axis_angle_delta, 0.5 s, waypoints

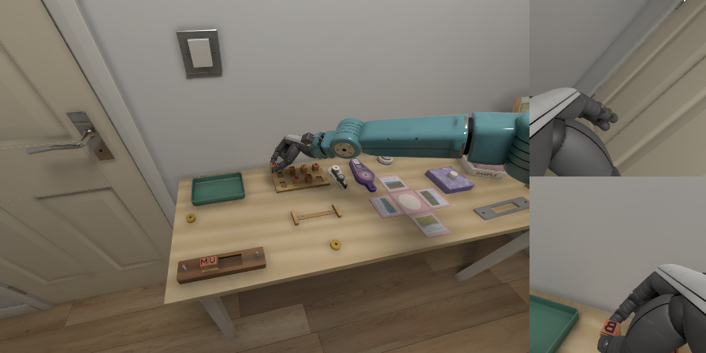R 609 -134 101, -1 64 -77, 100 1 0, 4, tips 15 33 124, 15 61 125, 6 44 64. L 376 426 544, 99 -7 -10, -6 -99 10, 96, tips 15 12 123, 21 -106 124, 4 -106 125. Base. Head -11 44. Camera 165 -15 503, 70 -14 -70, -20 -98 0

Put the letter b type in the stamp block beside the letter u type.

right position: -10.1 7.8 0.7; rotation: 0.50 0.79 -0.37 0.5; gripper: 0.0; thumb: 0.1 1.5 -0.6; index: 0.2 -1.4 -0.5; middle: 0.0 0.0 -0.2
left position: 0.0 0.0 0.0
base: 0.0 0.0 0.0
head: 0.1 0.0
